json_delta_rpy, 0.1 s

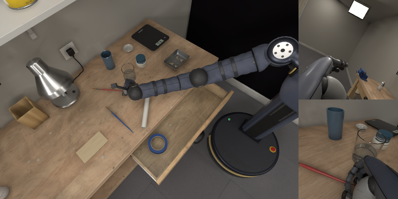R 510 -757 156, 29 -37 -88, -79 -61 0, 0, tips 18 37 107, 19 52 108, 7 43 74, -10 40 66, -21 39 60. L 572 91 473, 42 -88 -23, -89 -35 -29, 96, tips 15 12 123, 21 -106 124, 4 -106 125, -13 -107 122, -28 -104 102. Camera 759 -241 1029, -31 -37 -88, -68 73 -7

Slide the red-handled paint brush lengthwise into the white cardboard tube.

{"right": {"thumb": {"thumb_x": 0.1, "thumb_y": -3.4, "thumb_z": -0.1}}}
